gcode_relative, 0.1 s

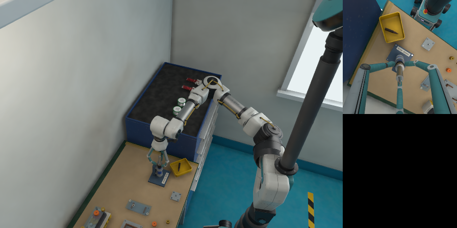R 551 -139 140, 0 0 -100, 11 99 0, 32, tips 0 -22 200, 19 11 199, -20 11 200. Camera 357 721 1340, 12 -72 -69, -98 -20 4

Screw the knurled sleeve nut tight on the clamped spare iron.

G91 G1 X-0.4 Y0.3 Z-0.4 A0.1 B0.0 C11.9 S32.1
